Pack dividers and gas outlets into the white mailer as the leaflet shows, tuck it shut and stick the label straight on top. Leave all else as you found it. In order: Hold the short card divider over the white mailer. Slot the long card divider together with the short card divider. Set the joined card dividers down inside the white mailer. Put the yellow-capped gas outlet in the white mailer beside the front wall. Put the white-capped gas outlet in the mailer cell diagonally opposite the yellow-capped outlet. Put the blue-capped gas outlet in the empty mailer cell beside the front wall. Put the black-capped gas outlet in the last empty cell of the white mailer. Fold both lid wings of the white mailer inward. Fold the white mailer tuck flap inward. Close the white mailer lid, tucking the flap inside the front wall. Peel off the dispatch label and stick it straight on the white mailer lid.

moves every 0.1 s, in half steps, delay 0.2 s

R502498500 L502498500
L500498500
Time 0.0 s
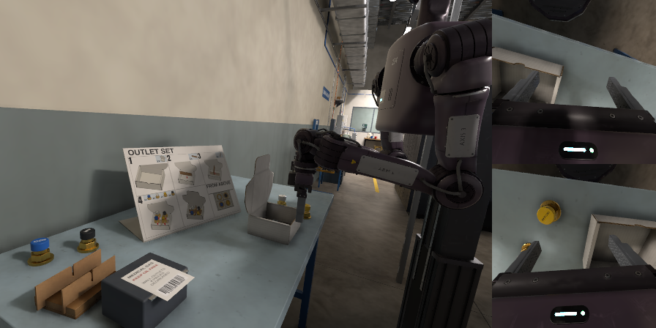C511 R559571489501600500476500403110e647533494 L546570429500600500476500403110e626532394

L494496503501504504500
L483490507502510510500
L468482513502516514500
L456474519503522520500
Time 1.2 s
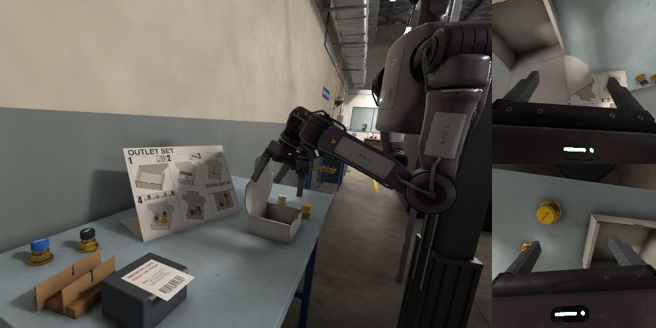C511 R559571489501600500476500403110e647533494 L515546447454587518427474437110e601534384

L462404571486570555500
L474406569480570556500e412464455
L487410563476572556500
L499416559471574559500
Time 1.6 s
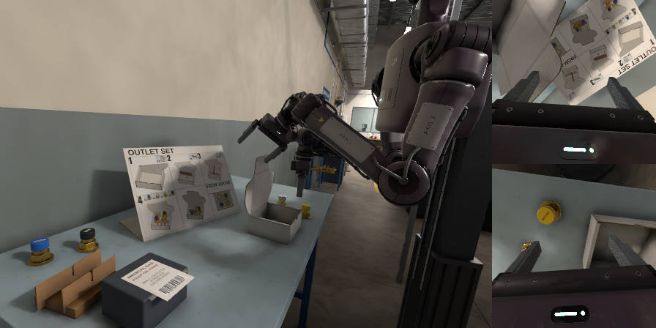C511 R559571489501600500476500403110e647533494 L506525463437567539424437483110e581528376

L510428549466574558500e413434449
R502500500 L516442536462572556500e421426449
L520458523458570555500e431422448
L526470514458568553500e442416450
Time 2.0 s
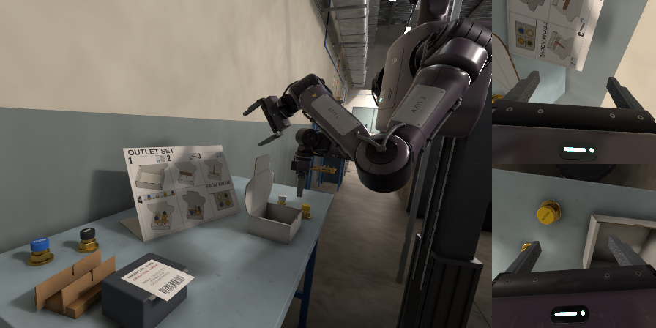C511 R559571489501600500476500403110e647533494 L507509474438552560464414537110e563514366

L536478511457566549500e449414455
L543488505458566545500e458414462
L543500493458564543500e468414462
L539508480457560539500e476414461
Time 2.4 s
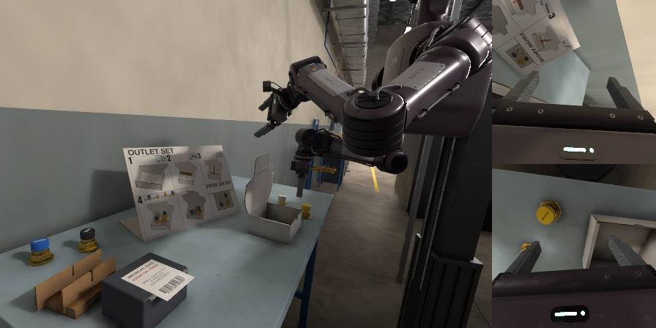C511 R559571489501600500476500403110e647533494 L514505476453552571524430567110e552496356

L533512467459558535500e486418464
L528514455462554530500e498424460
L524514446466550528500e508426458
L523512440467546523500e512430460
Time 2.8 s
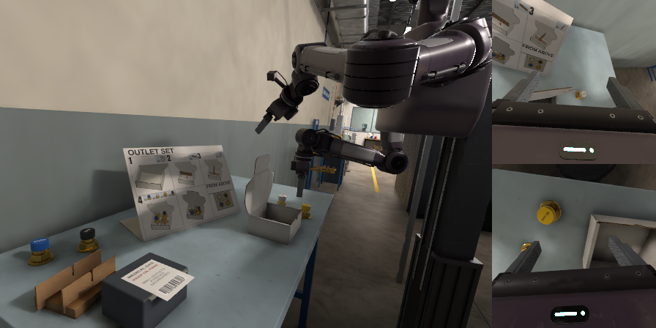C511 R559571489501600500476500403110e647533494 L521508469468563571569465563110e549477347

L521510436470544519500e517438467
L519506436474540514500e520446471
L521502438477536512500e524452470
L521500440481534509500e528458471
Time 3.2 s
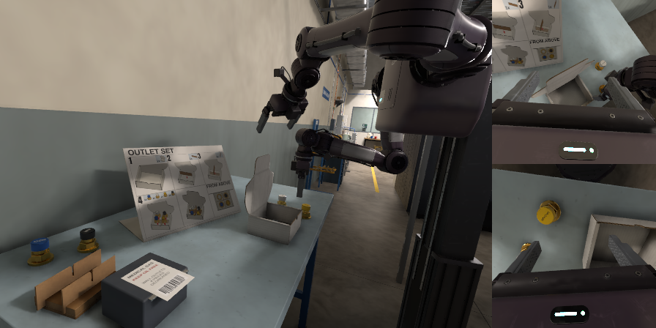C511 R559571489501600500476500403110e647533494 L525510455481575564591489540110e553463338

L520498444485532506500e528464471
L522496448488528504500e529474477
L524494456490524503500e525482480
L523492462494522503500e526482484
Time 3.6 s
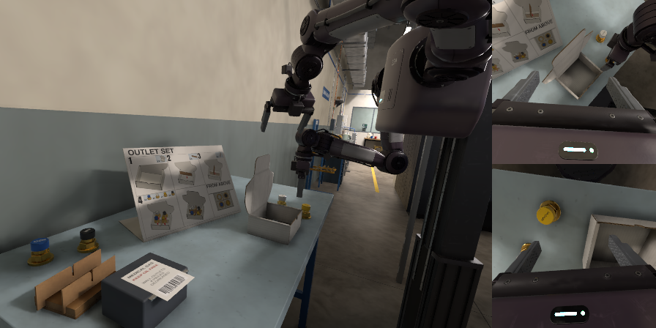C511 R559571489501600500476500403110e647533494 L529510442491581558598498517110e560455332

L521492466496520501500e524484484
L520492473498518500500e521490489
L519492479498516500500e515494490
L516492483500512500500e513494494
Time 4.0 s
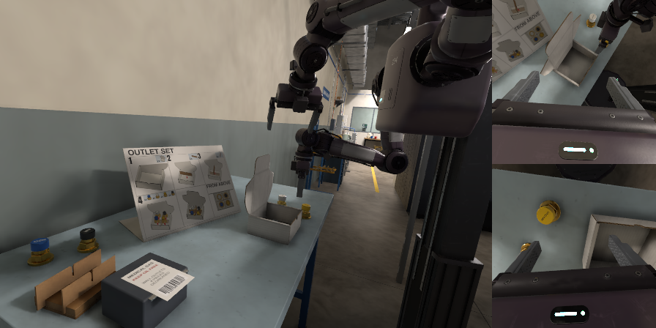C511 R559571489501600500476500403110e647533494 L533508434499582557600500502110e567452327

L514494488500510500500
L513496492500508500500
hold
L504498501
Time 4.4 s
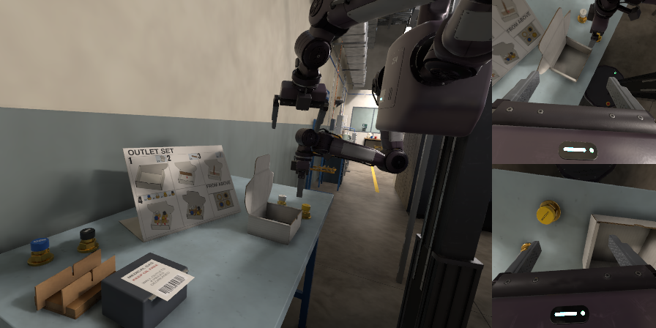C511 R559571489501600500476500403110e647533494 L536507430504582557600500493110e569452325

L504498501
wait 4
L505498503
hold
L505496503
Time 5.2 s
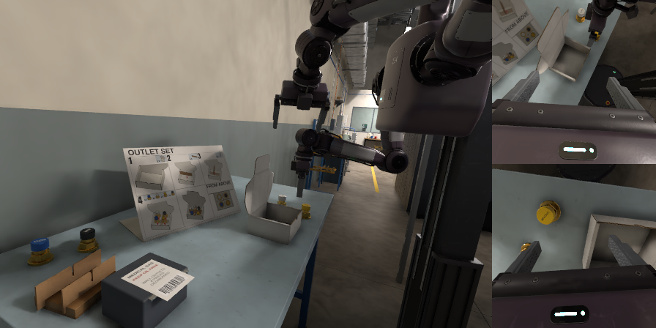C511 R559571489501600500476500403110e647533494 L536507430504582556600500493110e570452325

hold
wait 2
R502498500
R496494499501496504500
R485488496503490508500
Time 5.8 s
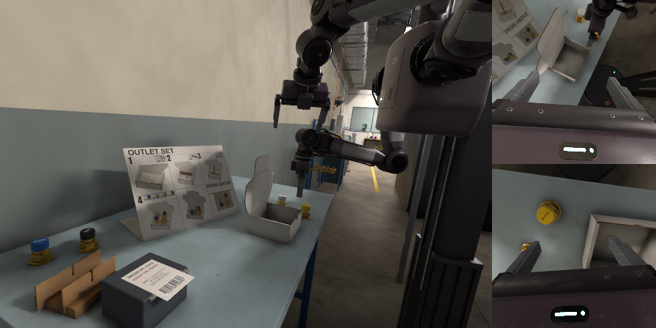C511 R559571489501600500476500403110e647533494 L536507430504582556600500493110e569452325

R477480493505486509500
R468474489508480513500
R461468484509474517500 L502500502
R458462478511470519500e464506540
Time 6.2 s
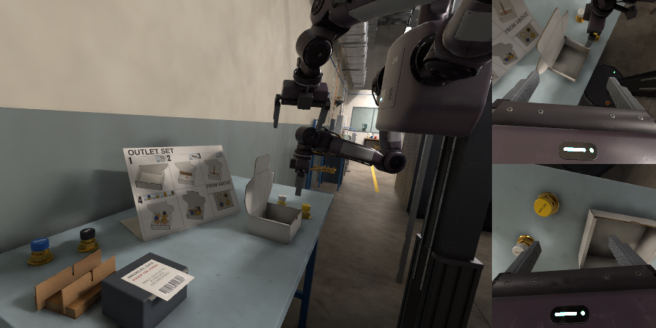C511 R555568487495600503484502401110e644533498 L536507430504582556600500493110e569452325

R458458474515464520500e459504551
R457456472517460522500e455498551
R457454468520454525500e452492554
R450448467523446529500e446488559
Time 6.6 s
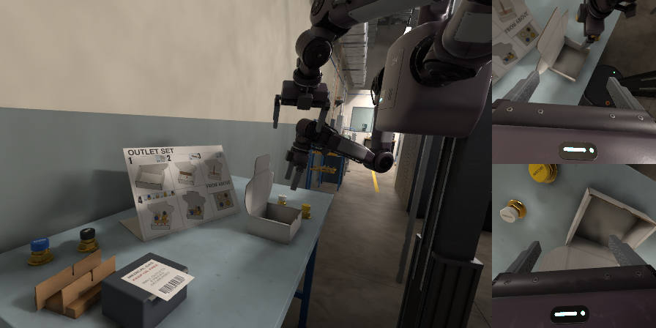C511 R545559482478597510509512401110e635534508 L536507430504582556600500493110e569452325

R440438465523436533500e440482560
R433428458526428537500
R438424453530422538500
R450424449536418539500
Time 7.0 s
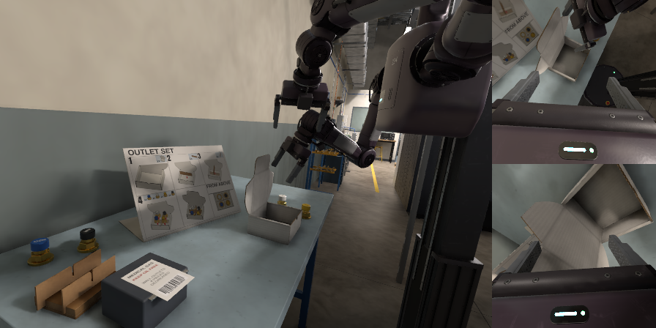C511 R532547474452587511545536418110e622530522 L536507430504582556600500493110e570452325

R462430449542416536500
R477440453548416533500e445444563
R491452457549418531500e453436566
R503466465553420528500
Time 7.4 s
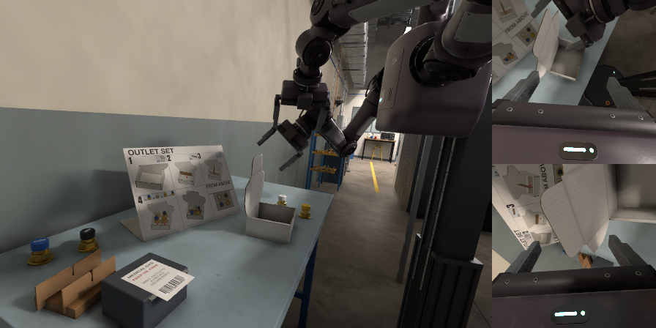C511 R521531462427568496567569473110e608519536 L536507430504582556600500493110e570452325

R512478476556422524500
R521492489558424519500e470424555
R527504504557428518500e477412558
R529510520557432514500e488414552
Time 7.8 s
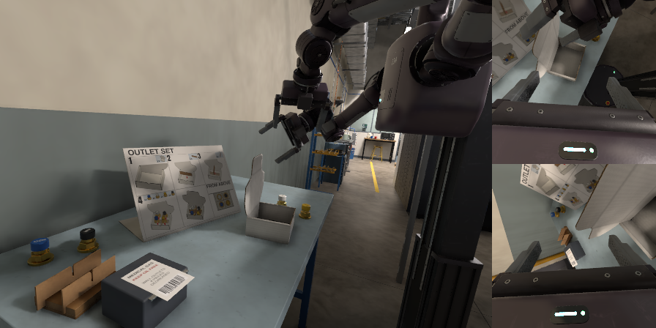C511 R521525455423559476547578542110e600502549 L536507430504582556600500493110e570452325

R531516534554436508500e497418545
R536518547551442504500e505418544
R537520557549448503500e510422537
R538518563546452499500e515428532
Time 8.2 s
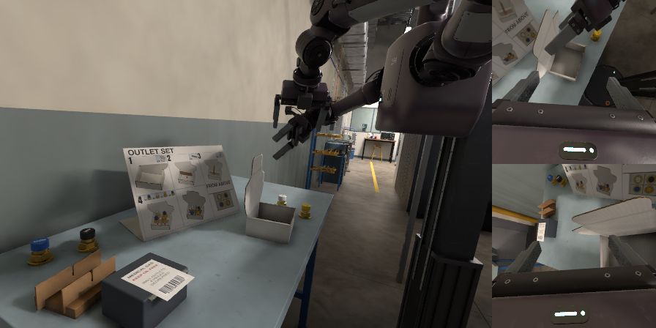C511 R527528461433566466506551586110e599484560 L536507430504582556600500493110e570452325

R539516567542456496500e520434527
R539512567535460493500e523438521
R540508565531464491500e528448522
R540506561527468492500e529458518
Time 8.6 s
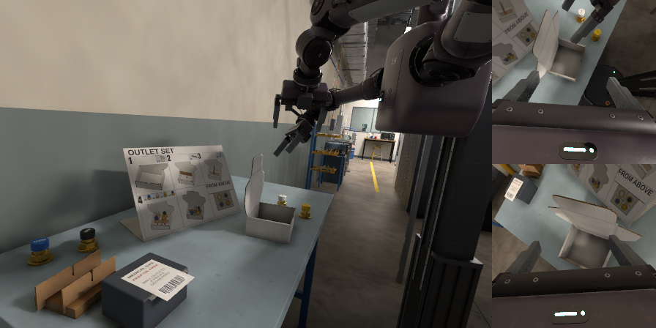C511 R535532475446578468473520594110e604468566 L536507431504582556600500493110e570452325

R537504555523472490500e524464512
R536500549519476491500e524468510
R533498543515480492500e524474509
R530498536511484492500e519480507
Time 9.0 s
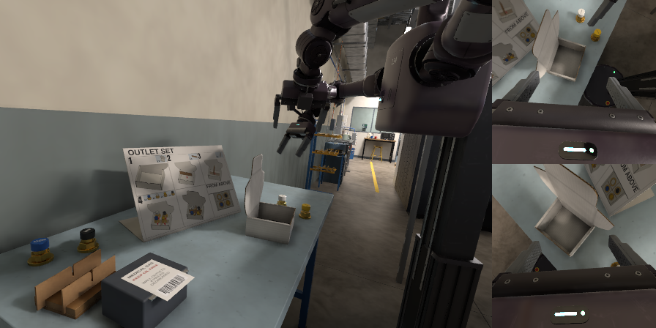C511 R544533488459587473452504588110e611460570 L536507431504582556600500493110e570452325

R527498528509486493500e519480505
R522498523507488495500e510488502
R517498516504492497500e508494501
R511498508502496498500e504494501
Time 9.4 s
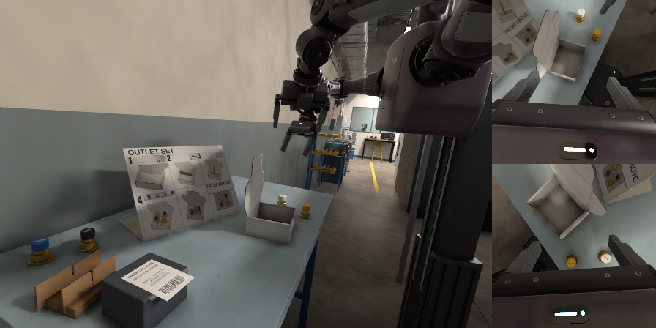C511 R550533496467591476441500581110e616456571 L536507431504582556600500493110e570452325

R507498505
hold
hold
hold
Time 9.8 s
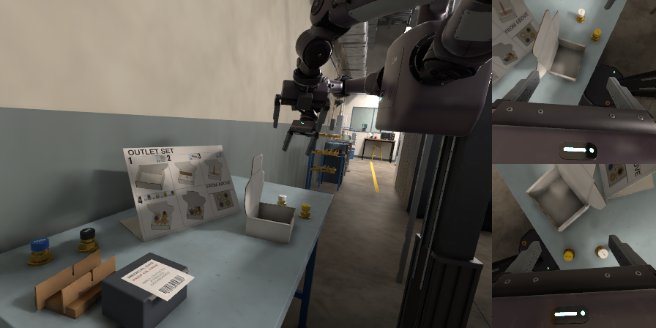C511 R551533497469592476439500579110e618455572 L536507431504583556600500493110e570452325

hold
hold
R504498499
R506498499
R504498499
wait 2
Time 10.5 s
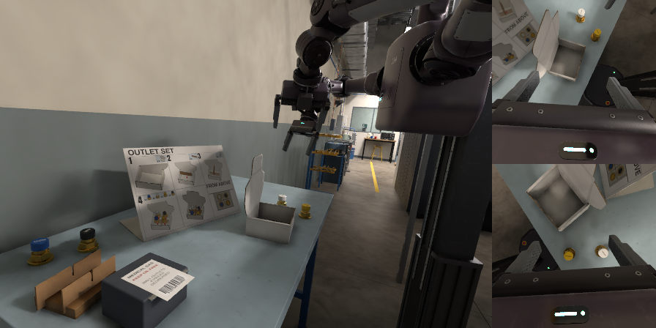C511 R552533497469592476439500579110e618455572 L536507431504583556600500493110e570452325

R487498455483510509460 L504480499500500500460
R469496414465520520460 L504464499500500500460
R459486405457526523460 L502472500500500500460
R454472412455528521500
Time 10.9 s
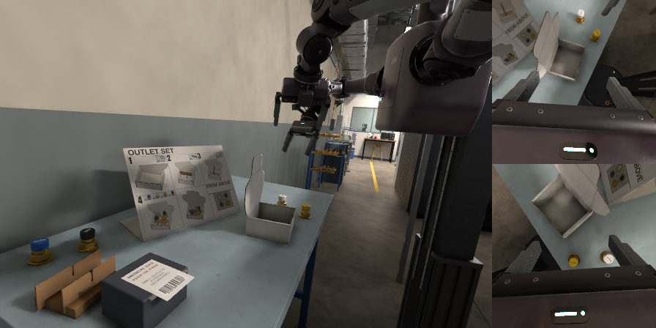C511 R548532488461586467445507583110e616458571 L536503431504582556600500493110e570451325

R457468416455526521460e483530495 L502498500500500500460
R461468417453526523460e478532491 L502500500500500500460
R467470418453524523460e476546489 L502498500500500500460
R472470421453524521460e471564480 L504498501500502500469
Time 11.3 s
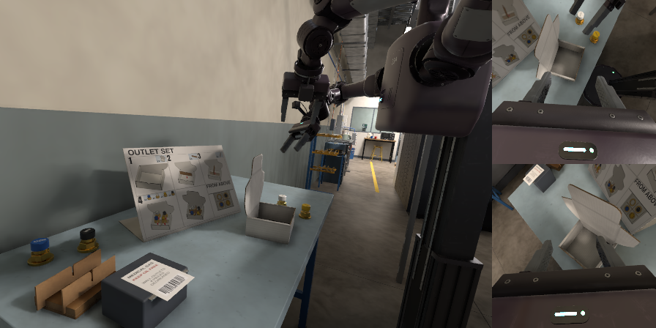C511 R538527469440564451460529587070e612465570 L536502431504583556600500494057e570451325

R472472425451522522460e463574471
R472476434451520522464e457580460
R472478439451520522500
R475476443451518524500 L502498500
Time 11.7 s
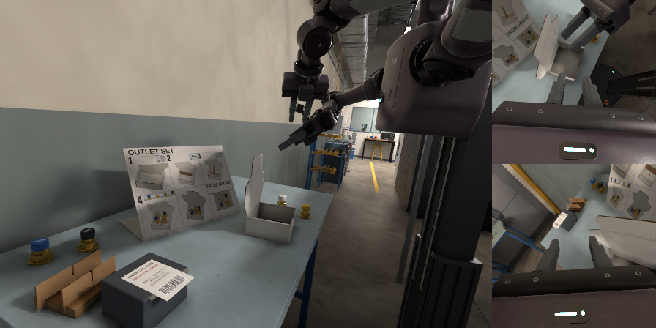C511 R531521452424534445467553578033e604480564 L537502431505583556600500493026e569451326

R478476449451516526500
R479476459455514525500
R490484477472508518500
R499494494489504508500
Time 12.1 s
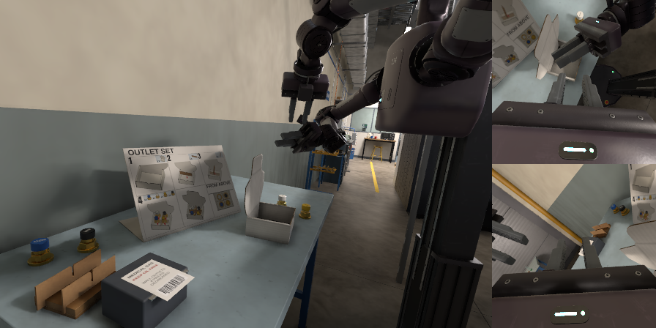C511 R525516440415501448464572559026e597500549 L536502430505583556600499493026e569451326

R503498504
hold
hold
hold
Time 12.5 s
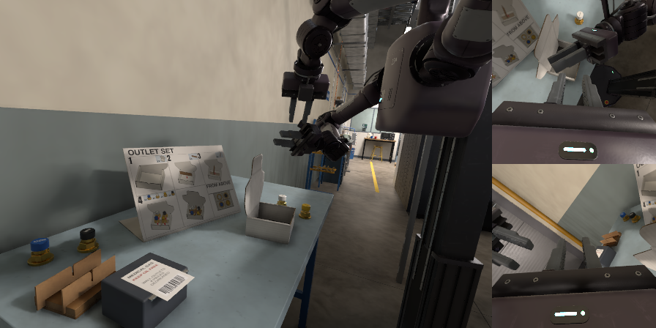C511 R525516440414496449463574556026e597502547 L536502431505583556600500493026e569451326

B500502498
B499508493
B499516484
B499525476
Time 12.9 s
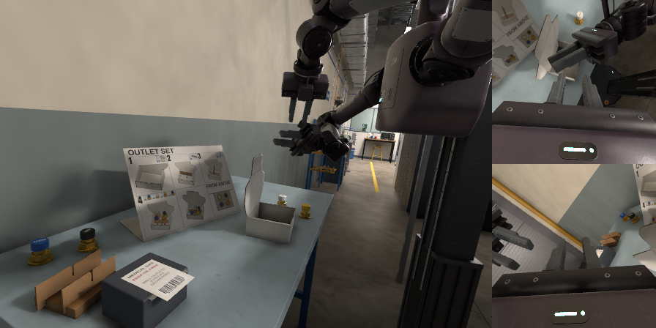C511 R525516440413495450463574557026e598502546 L536502431505583556600499492026e568451325

B499533469
B498539463
B498545457
B498550452
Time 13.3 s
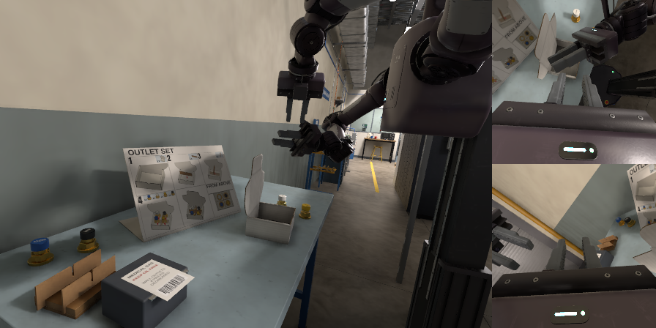C511 R522515437409495458469574560026e605502536 L533502427510583555598500482026e555451318

B498553449
B499555447
B499557446
B498557446
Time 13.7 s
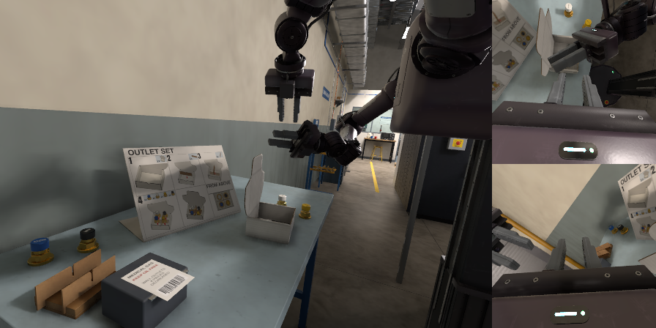C511 R518515432404495473479574564026e615502517 L527502420519583553594500467026e531451310

B498555447
B499551450
B499547455
B498542460
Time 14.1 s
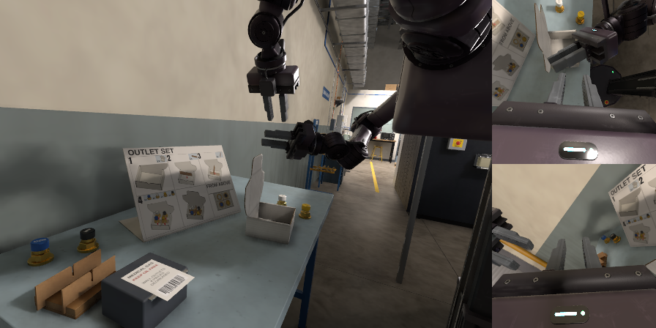C511 R512515427401496489489574567026e622502496 L519502414527582550588499452026e505451306

B498536465
B498529472
B499521480
B499512488
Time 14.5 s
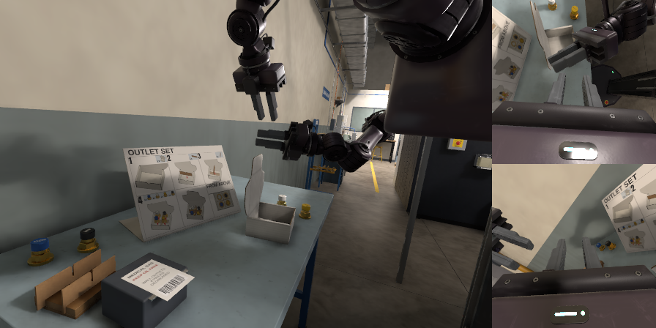C511 R507516426400496500497574568026e625502481 L513502412533582546582499443026e488451305

hold
hold
hold
hold
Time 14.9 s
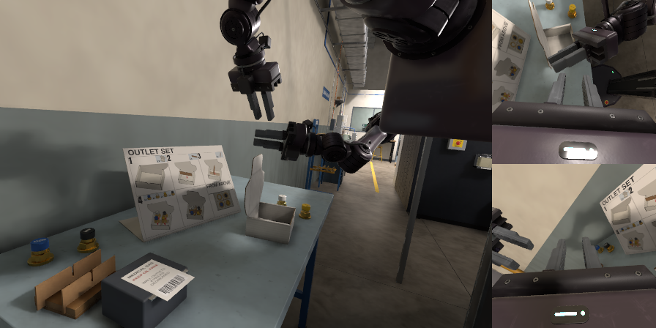C511 R507516426400496502498574568026e626502479 L512502412534583545581499441026e485451306

hold
hold
hold
hold
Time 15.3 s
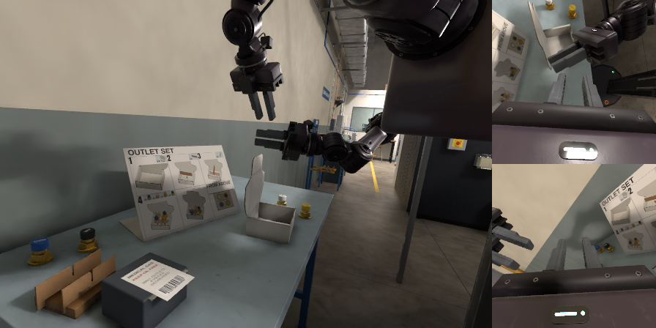C511 R507516426400496502498574568026e625502479 L512502412534583545581500441026e485451305

hold
hold
R504502499 L504502499
R503510497e498510501 L503510497e500510503
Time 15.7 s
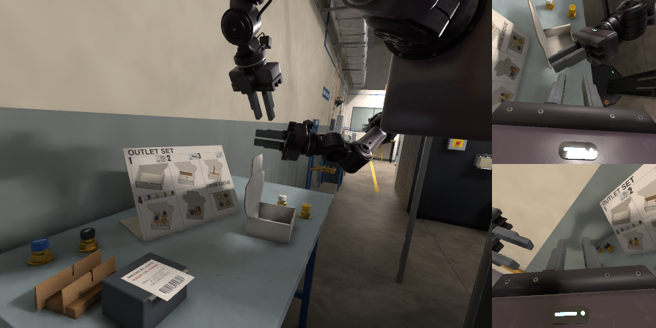C511 R507516426400496502498574568026e625502478 L512502412534583545581499441026e485451305

R502520499e498522501 L502520499e498522504
R503528500e498532501 L503528500e498532504
R503538500e500538500 L503538500e498540504
R503548500e500542497 L504548502e498542504
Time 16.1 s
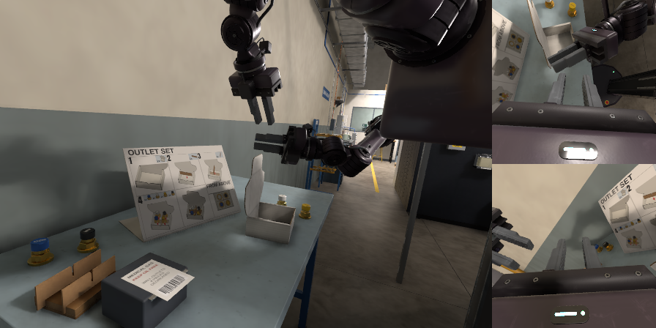C511 R507520425400496502498574568026e625507478 L512506411534583545581499441026e485455305

R503548500e500542497 L503548500e498540504
R504542499e500540500 L504542499e500540503
R504538499e498538501 L504538499e500540503
R504538499e498538501 L504538499e498540504
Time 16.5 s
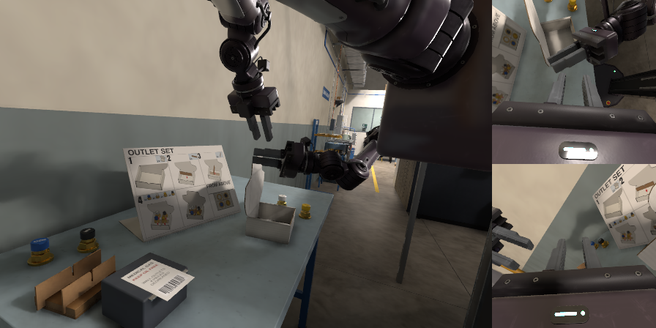C511 R507531426400496502498574568026e625517478 L512517412534583545581499441026e485465305

R503536500e498538501 L503536500e498538504
R503538500e501538502 L503538500e498538504
R503536500e501536502 L503536500e498538504
R503538500e500536500 L503536500e498538504
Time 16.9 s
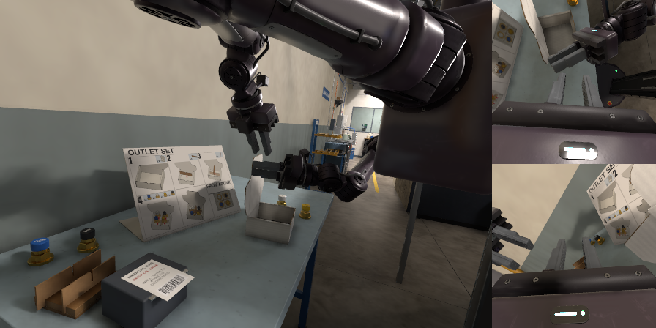C511 R507540425400496502498574568026e625525478 L512526412534583545581499441026e485474305

R504536499e498536501 L504536499e500536503
R504536499e498538501 L504538499e500538503
R503538500e501540502 L503538500e498540504
R503538500e501540502 L503538500e498540504
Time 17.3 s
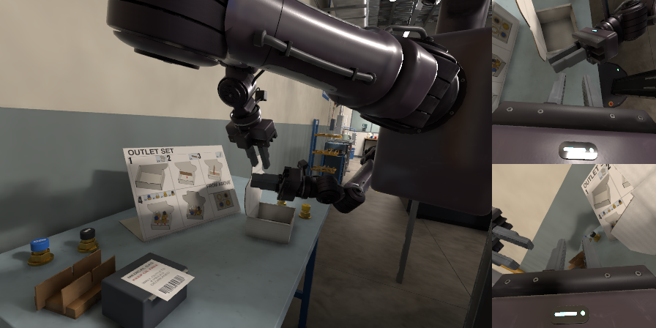C511 R507548425400496502498574568026e625534478 L512535412534583545581500441026e485482305

R503538500e498540501 L503538500e498540504
R503538500e498540501 L504538499e498540504
R504540499e500540500 L504540499e500540503
R504538499e500538500 L503540500e500540503
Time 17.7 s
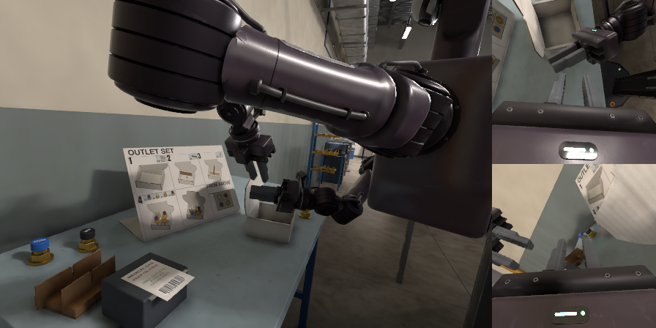C511 R507557426400496502498574568026e625543478 L512544412534583545581499441026e485491305

R503536500e498538501 L503536500e498538504
R503530500e498536504 L503530500e498538504
R503520500e498528504 L503520500e498532504
R503510500e500514503 L503508500
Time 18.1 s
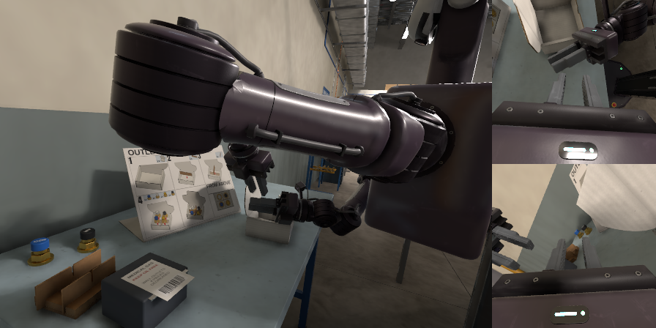C511 R507566425400496502498574568026e625552478 L512552412534583545581499441026e485500305

hold
L504500499
hold
hold
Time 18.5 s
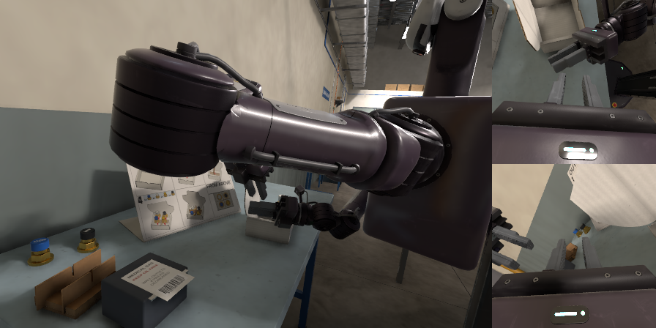C511 R507567426400496502498574568026e625554479 L512553412534583545581500441026e485502305

R500494497497500503500 L494496500500498500500
R483470483489500515500 L460480500497488500500
R463446469481500530500 L425466498494480500500
R455438462476498536500 L404478493496480498500
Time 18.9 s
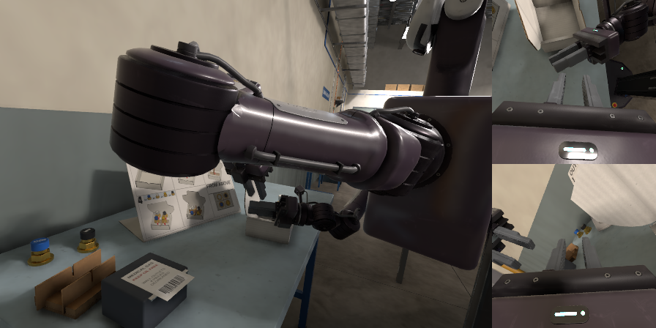C511 R505564424400491503494576565026e623556477 L508551412532583546583499444026e485502305

R455434462476496536500 L397500488499484498500
R459434461476494536500 L396518489500488500500
R464440465478492532500e440518451 L398524495501490502500
R480462480486496520500 L402526489503490500500
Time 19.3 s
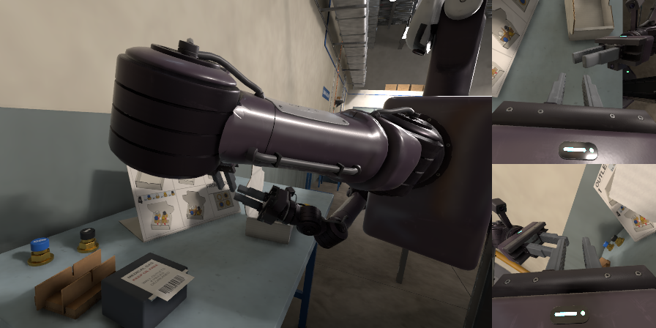C511 R494550416407464504471582549026e610563466 L485550410527583548589497455026e485503304

R496486495 L404528480503490500500
L408528466504492502500
L413526456504492502500e502504493
L415526447506492500500e503502492
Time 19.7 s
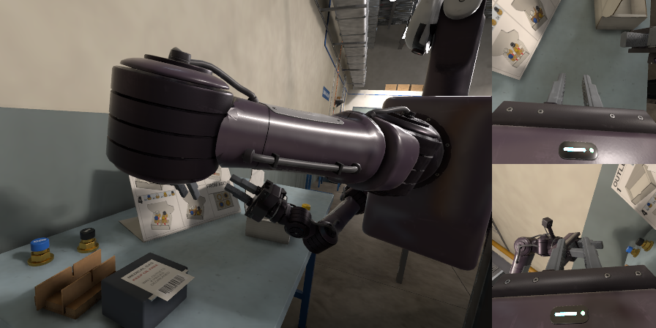C511 R491545413410456505463582544026e605565462 L463557405524582552592497461026e485504305

L418526438506492500500e503504492
L424528433506492500500
L433530431506494500500
L439534426506494500500
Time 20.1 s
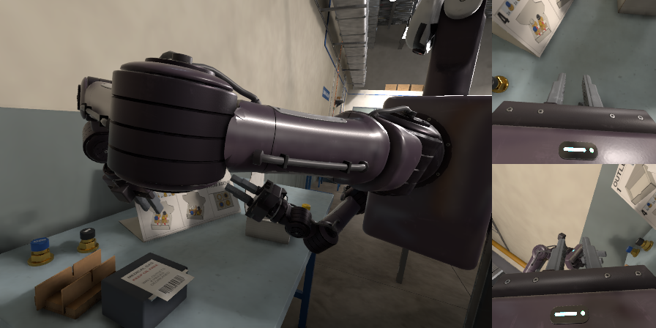C511 R491545413410457505463582544026e605564462 L444563392521579557594499467026e486506302

L445536421504494499500
L451538418504494499500
L455542417506496500500
L460544416506496500500
